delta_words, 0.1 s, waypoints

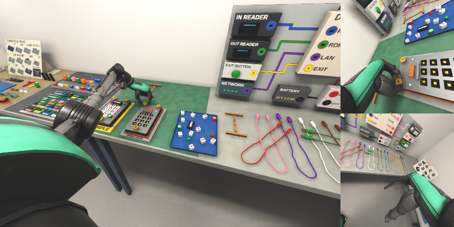R 478 143 -78, -1 100 0, 79 1 61, 96, tips 15 -12 123, 21 106 124, 4 106 125, -13 107 122, -28 104 102. L -156 454 642, 0 100 0, -95 0 -32, 14, tips 14 -32 124, 25 -59 125, 8 -62 125, -10 -43 57, -22 -42 52. Base. Camera 505, -2 64 77, 100 3 0

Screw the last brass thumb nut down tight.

R away 1 tipaway 0 L left 1 up 3 away 1 ccw 6 open 1t500501500i499499500m499499500r500500500l500500500 B500501500
